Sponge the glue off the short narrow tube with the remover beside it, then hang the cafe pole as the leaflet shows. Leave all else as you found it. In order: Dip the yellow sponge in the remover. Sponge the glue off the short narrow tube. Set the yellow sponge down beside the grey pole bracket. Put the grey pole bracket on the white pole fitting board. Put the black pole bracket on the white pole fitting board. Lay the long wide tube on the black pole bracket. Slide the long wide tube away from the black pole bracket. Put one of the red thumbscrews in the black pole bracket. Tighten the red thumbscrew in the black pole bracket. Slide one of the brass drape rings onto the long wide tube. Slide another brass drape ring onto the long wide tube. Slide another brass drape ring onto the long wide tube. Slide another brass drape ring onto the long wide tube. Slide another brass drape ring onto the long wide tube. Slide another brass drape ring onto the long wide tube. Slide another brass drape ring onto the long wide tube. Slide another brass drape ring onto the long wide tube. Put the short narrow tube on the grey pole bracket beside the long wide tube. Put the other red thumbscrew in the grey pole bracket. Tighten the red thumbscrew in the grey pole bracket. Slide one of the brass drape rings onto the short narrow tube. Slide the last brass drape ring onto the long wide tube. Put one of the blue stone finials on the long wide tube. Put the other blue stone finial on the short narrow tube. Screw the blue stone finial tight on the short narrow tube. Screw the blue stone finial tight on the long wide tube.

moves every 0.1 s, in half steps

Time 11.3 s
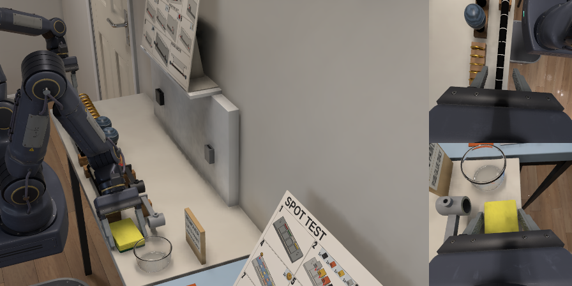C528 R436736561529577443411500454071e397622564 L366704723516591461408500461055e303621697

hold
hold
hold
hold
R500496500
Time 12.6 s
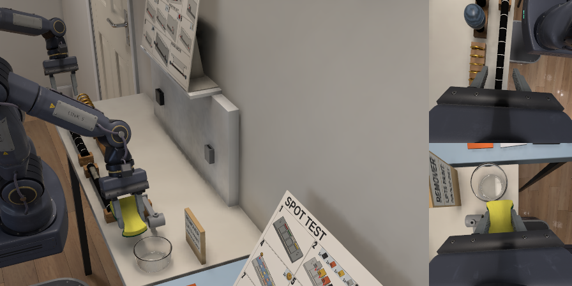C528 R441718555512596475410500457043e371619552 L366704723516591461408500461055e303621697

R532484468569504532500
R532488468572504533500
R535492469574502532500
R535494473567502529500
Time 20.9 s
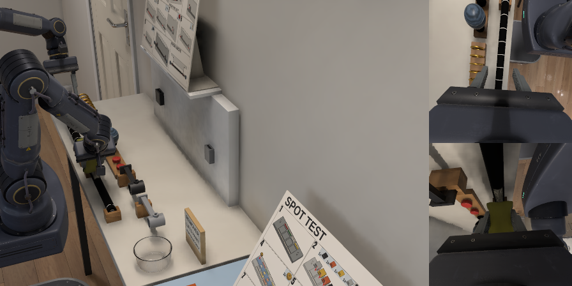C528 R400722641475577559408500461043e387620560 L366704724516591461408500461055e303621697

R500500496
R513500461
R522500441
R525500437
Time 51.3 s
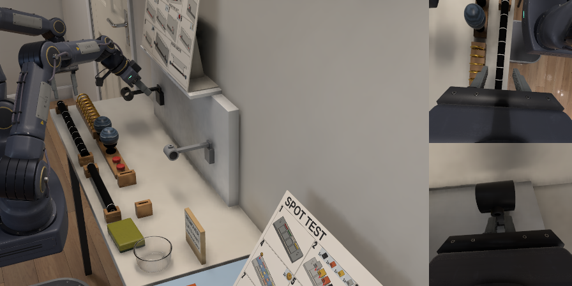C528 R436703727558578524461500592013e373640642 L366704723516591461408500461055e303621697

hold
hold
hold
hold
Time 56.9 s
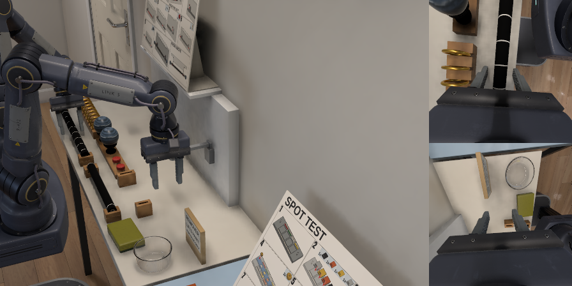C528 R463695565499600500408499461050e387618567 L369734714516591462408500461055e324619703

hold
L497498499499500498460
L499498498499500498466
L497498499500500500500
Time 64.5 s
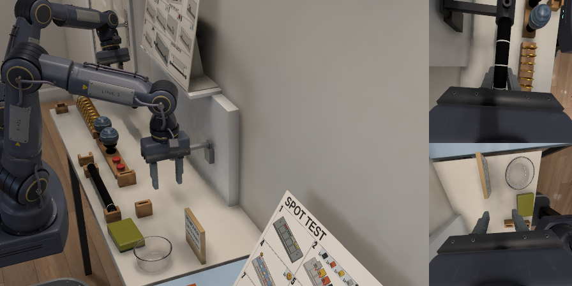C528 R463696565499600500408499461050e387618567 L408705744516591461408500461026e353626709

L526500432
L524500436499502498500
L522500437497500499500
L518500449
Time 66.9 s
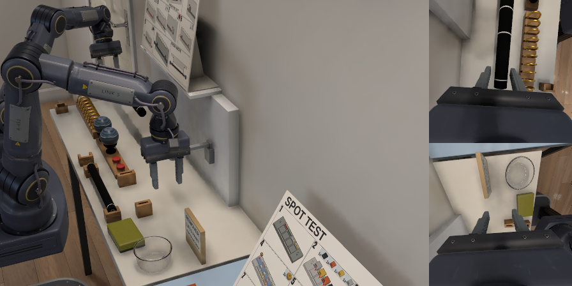C528 R463696565499600500408499461050e387618567 L396707773518589458408500461042e359638725

L497498507502500499460
L499498498
hold
L499500498500500500472
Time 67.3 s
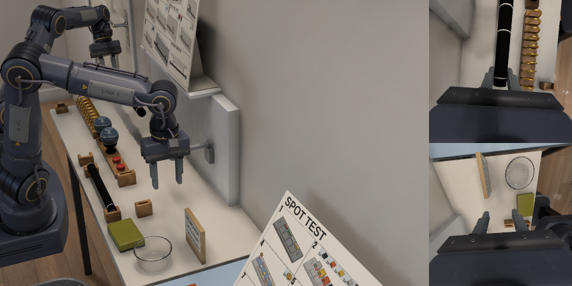C528 R463696565499600500408499461050e387618567 L396707773518589458408501462027e359638725

hold
hold
hold
L499498498
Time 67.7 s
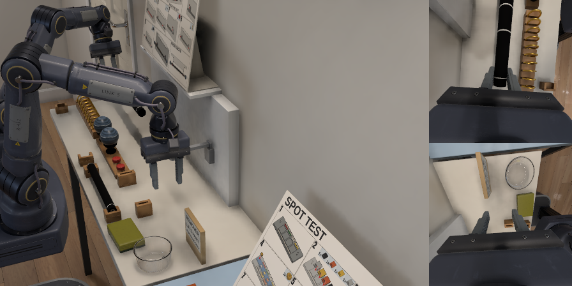C528 R463696565499600500408499461050e387618567 L396707773518589458408501462026e359638725

hold
hold
hold
hold
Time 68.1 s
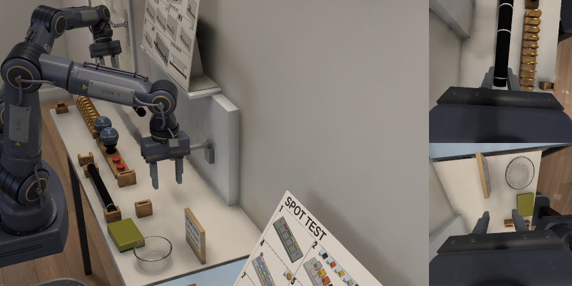C528 R463696565499600500408499461050e387618567 L396707773518589458408501462026e359638725

hold
L501498497
hold
hold
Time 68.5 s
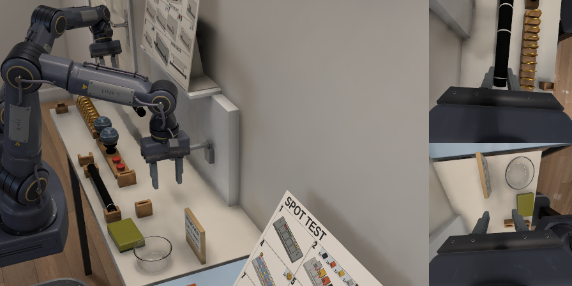C528 R463695565499600500408499461050e387618567 L396707773518589458408501462026e359638725

L505496485
L511492469503500501500
L520490450504500502500
L525490435504500502500
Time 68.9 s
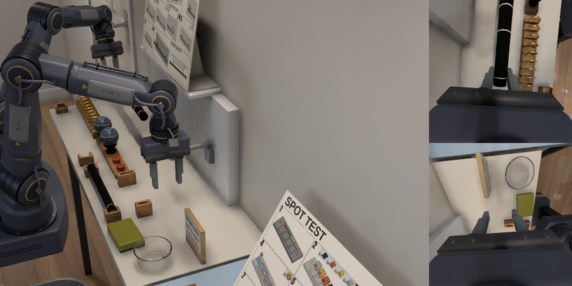C528 R463696565499600500408499461050e387618567 L399705766517590460407500462026e358634721

L526492432503500501500
L526492432
L526494432500500500500
L526496432
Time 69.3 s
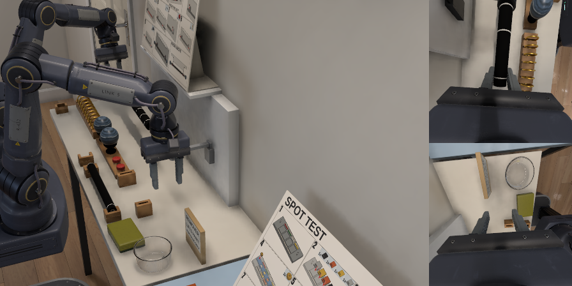C528 R463696565499600500408499461050e387618567 L405705751516591462408501462026e355628713

L526498432
L525498435
L525496435
L523496439500500500500
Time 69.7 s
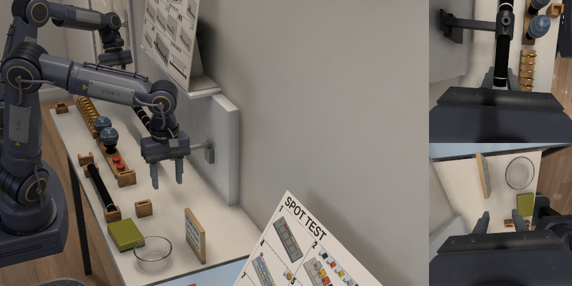C528 R463696565499600500408499461050e387618567 L411705737516591462408501462026e351624707

L522496444
L520496452500500500500
L515496460500500500500
L511496469
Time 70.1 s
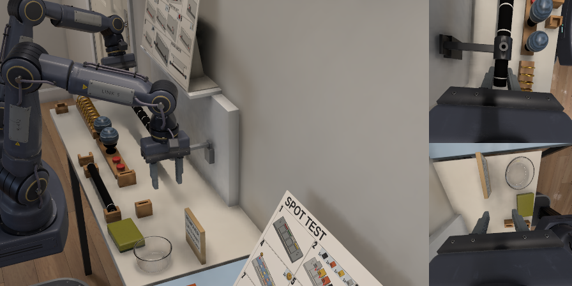C528 R463696565499600500408499461050e387618567 L415704728516592463408501461026e350622703

L506498480
hold
L499498498
hold
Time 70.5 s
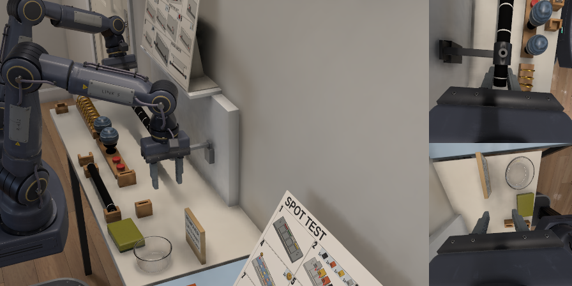C528 R463696565499600500408499461050e387618567 L416704727516592463408501462026e349621703

L499498498500500500519
hold
hold
hold
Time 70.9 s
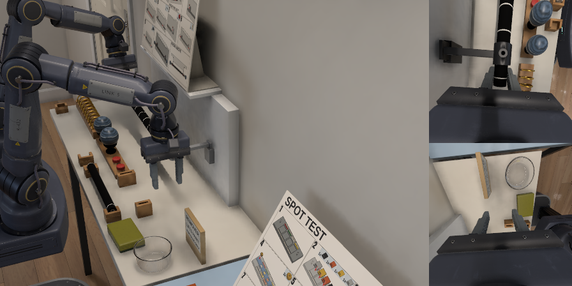C528 R463696565499600500408499461050e387618567 L416704727516592463408500461026e349621703

hold
hold
hold
hold
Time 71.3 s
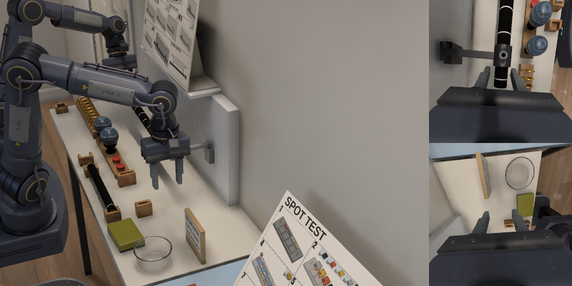C528 R463696565499600500408499461050e387618567 L416704726516592463408501462045e349621703

hold
hold
hold
hold
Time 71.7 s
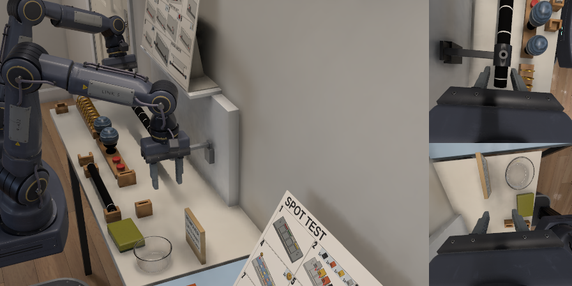C528 R463696565499600500408499461050e387618567 L416704726516592463408501462045e349621703

L497500502
hold
hold
hold
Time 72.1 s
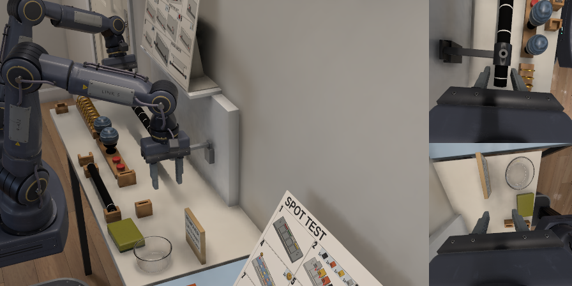C528 R463696565499600500408499461050e387618567 L415704727516592463408501462045e349622703

L497482499
L492462498
L483442492
L473440479
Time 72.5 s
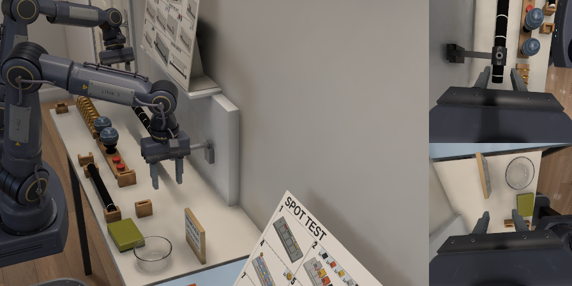C528 R463696565499600500408499461050e387618567 L413696726516592463408501461045e345620702

L450458454
L433488426501502502503
L444508398507502503500
L471522381515500505500
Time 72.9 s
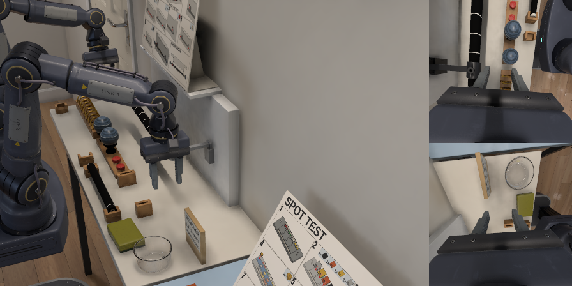C528 R463695565499600500408499461050e387618567 L402694708515593467408501462048e325618700

L504530375520500509496
L525534374524500511500
L536536376526500512500
L539538377525500510505e579488446
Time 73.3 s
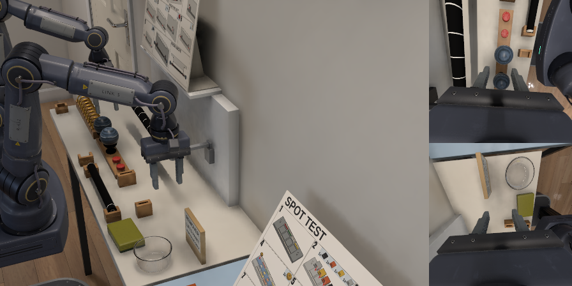C528 R463696565499600500408499461050e387618567 L408702682507599484407500462045e329617697

L536540381522498510500
L533548387522498510500
L522566422518500506500
L512582455511500503500
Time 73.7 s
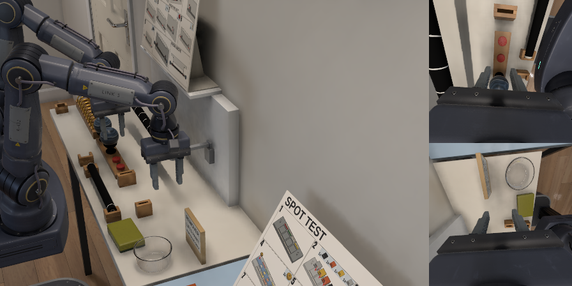C528 R463696565499600500408499461050e387618567 L415714661501600500408500462043e347616681

L502572485
L498550501
L497524507
hold
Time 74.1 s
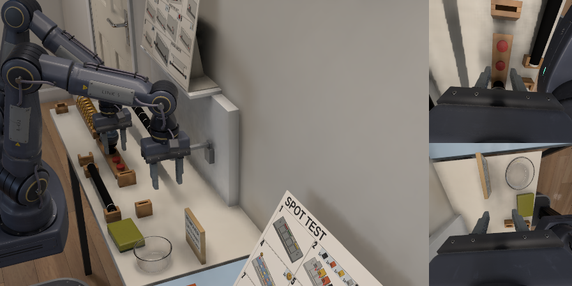C528 R463696565499600500408499461050e387618567 L415724660500600500408500462043e354618677

L497500502500500500500
hold
L498500501
L498508501
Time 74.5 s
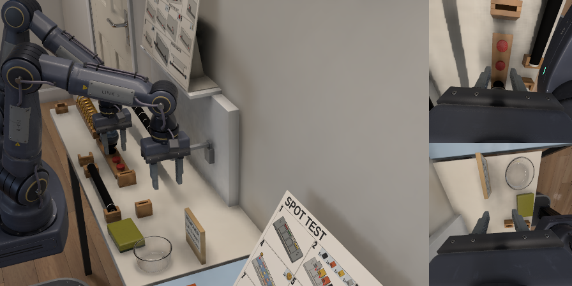C528 R463696565499600500408499461050e387618567 L415724660500600500408500462043e354618677

L498518501
L497532499
L497540499
L497536502
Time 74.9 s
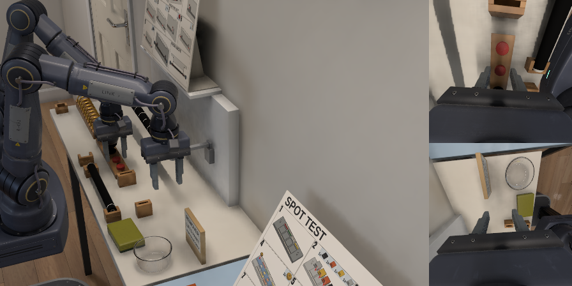C528 R463696565499600500408499461050e387618567 L415730660500600500408500462043e358619675

L497524502500500500460
L498512501500500500460
L500502500500500500460
hold
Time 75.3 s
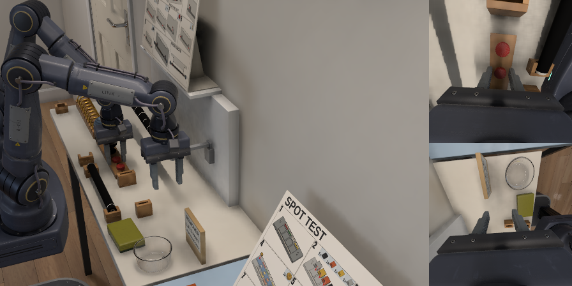C528 R463696565499600500408499461050e387618567 L415734660500600500408500462029e360620674

L498498501500500500463
hold
L498496501
L498482501
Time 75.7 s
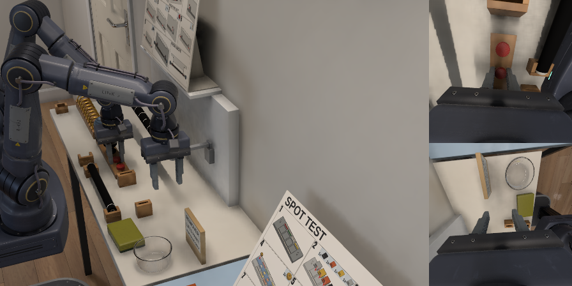C528 R463696565499600500408499461050e387618567 L415733661500600500408500462024e360620674

L497462499
L497426499
L497396502
L496376509
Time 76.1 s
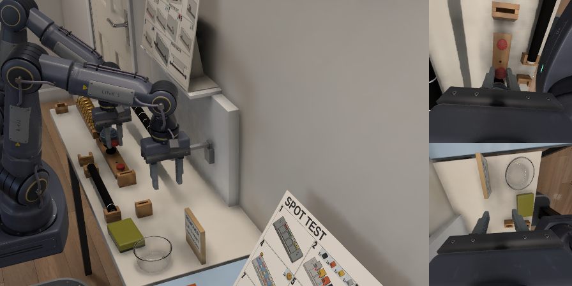C528 R463696565499600500408499461050e387618567 L415716661500600500408500462024e351617678

L494370520
L489380547500500500500
L482400577
L478432608
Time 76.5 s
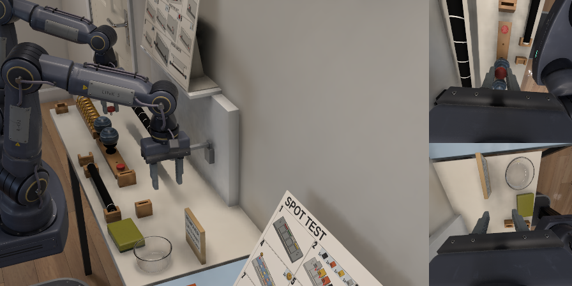C528 R463696565499600500408499461050e387618567 L412692673501600500408501462024e338615687

L475460626502500499500
L477480630
L483488631502500499500
L501496615
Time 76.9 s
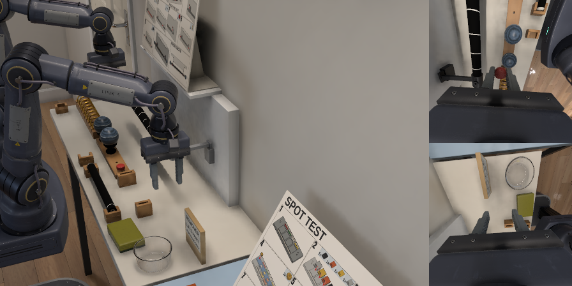C528 R463696565499600500408499461050e387618567 L409688700501600500408501462024e330617695

L519500594
L535504579502500499500
L542506571
L535508549
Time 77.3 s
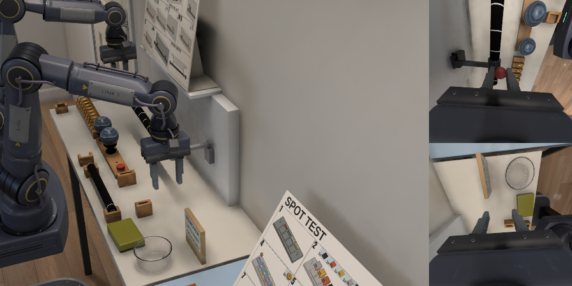C528 R463696565499600500408499461050e387618567 L416689717501600501408502462024e340617695

L524512527
L511508510
hold
hold
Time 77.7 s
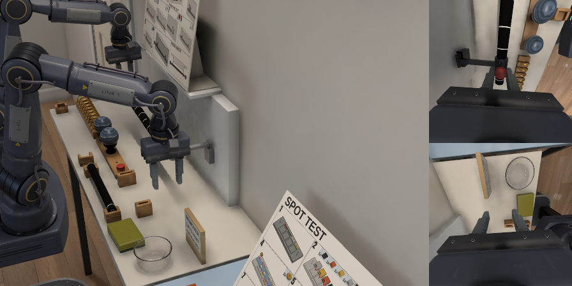C528 R463696565499600500408499461050e387618567 L419691719502600501408502462024e344618694

hold
hold
L497500499
L496504500
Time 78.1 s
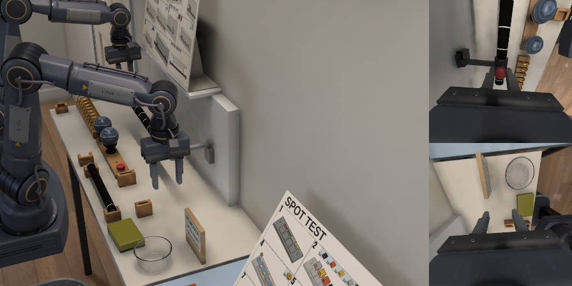C528 R463696565499600500408499461050e387618567 L419691719502600501408502462024e344618694

L496504500
L497502499
L499502498
L499506498
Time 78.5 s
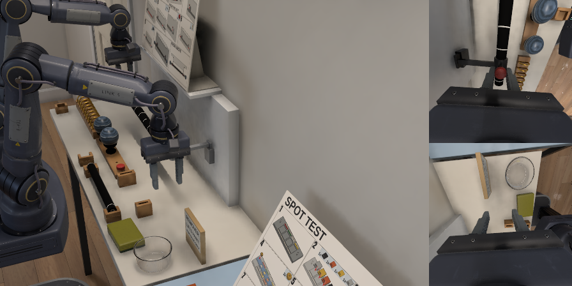C528 R463696565499600500408499461050e387618567 L419692719502600501408502462024e344618695

L498508501
L498508501
L497508499
L497508499
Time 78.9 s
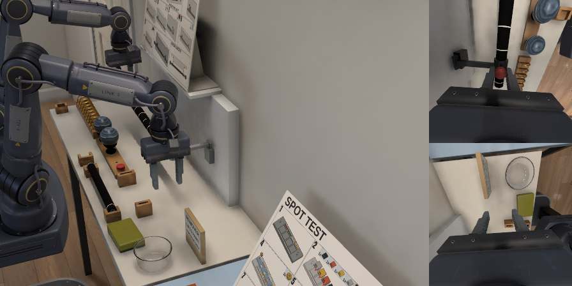C528 R463696565499600500408499461050e387618567 L418694719502600501408502462024e345618695

L498506501
L498498501
hold
hold
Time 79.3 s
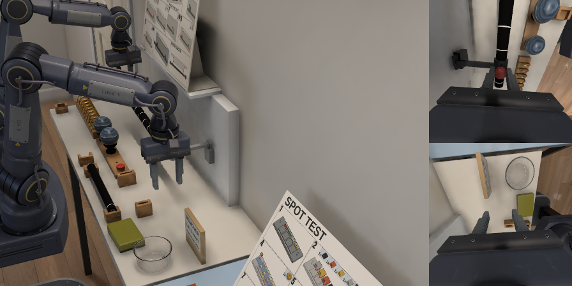C528 R463696565499600500408499461050e387618567 L419694719502600501408502462024e345618695

hold
hold
hold
L497500499500520500500
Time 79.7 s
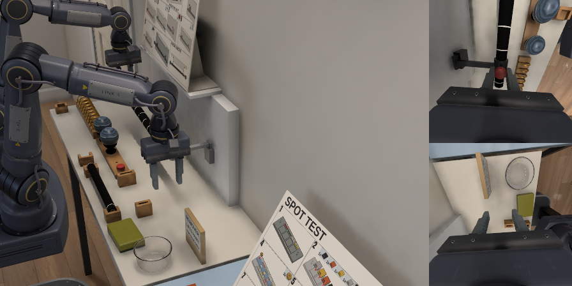C528 R463696565499600500408499461050e387618567 L419694719502600501407502463024e345618695

L497500499500558500500
L497502499500584500500
L498502501500594500500
L498502501500592500500
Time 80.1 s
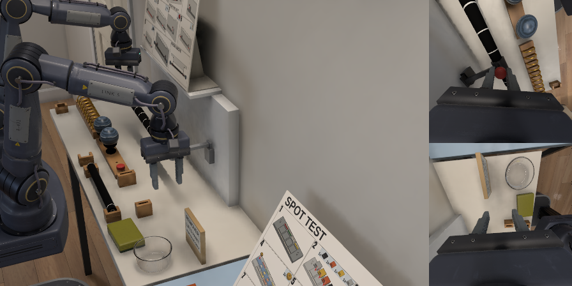C528 R463696565499600500408499461050e387618567 L418694719502600501403501523024e344618697

L498502501502594499500
L498500501502594499500
L500500500502596499500
L500502500502594499500
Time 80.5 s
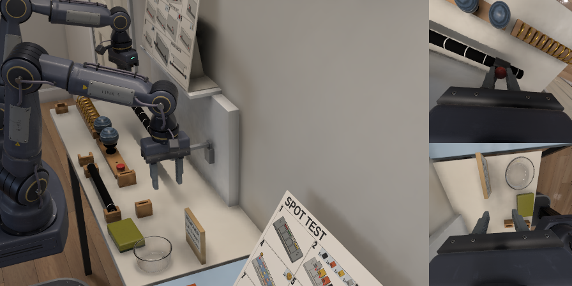C528 R463696565499600500408499461050e387618567 L418694719501600501440500580024e343619699

L500502500502592499500
L500504500502594499500
L500504500502594499500
L500504500500596500500
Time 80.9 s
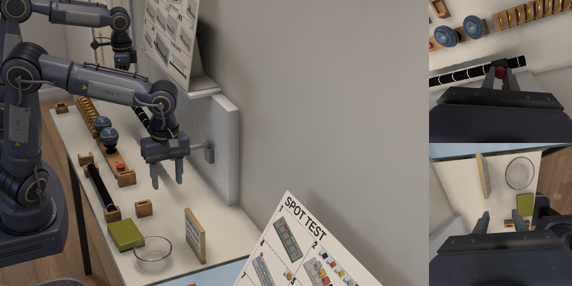C528 R463696565499600500408499461050e387618567 L418694719501600501504499600024e343620701

L500504500500596500500
L500506500502596499500
L500506500501594497500
L500506500500592500500
